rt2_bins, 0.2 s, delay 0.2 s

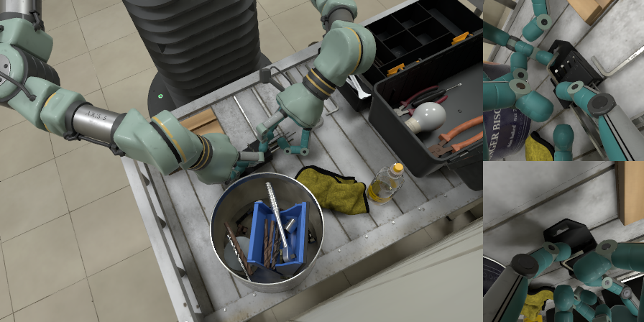R 569 -91 21, -5 42 -91, -56 74 37, 9, tips 0 0 146, 17 9 108, -16 10 108. L 560 -27 36, 10 -78 -62, -93 16 -34, 10, tips 0 0 146, 16 -10 108, -16 -9 108. Base. Camera 858 -147 643, -43 9 -90, 44 89 -12

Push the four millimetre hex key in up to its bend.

0 126 129 134 128 128 128 237 128 128 129 128 128 128 128 128 128 128 128 128 128 128 128 213 128 128 128 128 128 128 128 128 128 128 128 128
